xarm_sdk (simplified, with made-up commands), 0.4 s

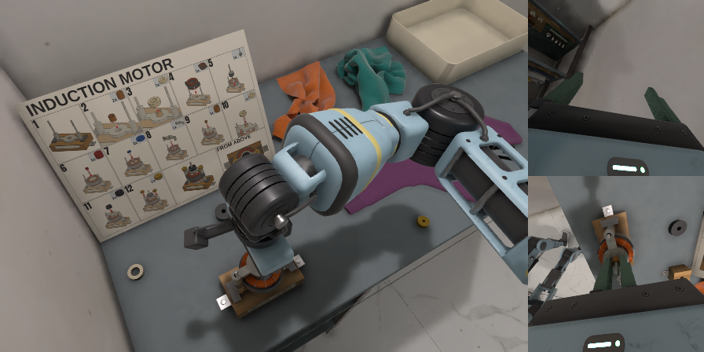R 437 -365 952, 1 0 -100, 60 -80 0, 15. L 172 197 652, 63 -16 -76, 18 98 -6, 110. Base. Camera 400 -170 1507, 8 -54 -84, -99 -15 0
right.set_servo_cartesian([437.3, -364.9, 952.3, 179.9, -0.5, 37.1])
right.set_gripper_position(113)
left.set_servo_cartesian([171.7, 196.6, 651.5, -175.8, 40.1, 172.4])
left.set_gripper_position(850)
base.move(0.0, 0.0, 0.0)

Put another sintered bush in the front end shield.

right.set_servo_cartesian([435.0, -366.8, 951.1, 180.1, -0.5, 37.1])
right.set_gripper_position(56)
left.set_servo_cartesian([171.9, 196.6, 651.5, -175.7, 40.1, 172.4])
base.move(0.1, 0.0, 0.0)
